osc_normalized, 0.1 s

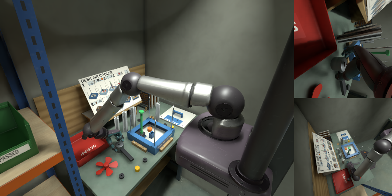R 566 59 38, -45 -21 -87, 42 -91 0, 72, tips 15 3 124, 24 90 126, 6 90 125, -10 40 66, -21 39 59. Base. Camera -20 521 735, 55 -70 -46, -78 -63 1

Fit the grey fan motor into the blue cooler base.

[0.000, 0.000, 0.000, 0.000, 0.000, 0.000, -0.50, 0.000, 0.000, 0.000, 0.000, 0.000, 0.000, 0.000, 0.000, 0.000, 0.000, 0.000, 0.000, 0.000, 0.000, 0.000, 0.000, 0.000, 0.000]
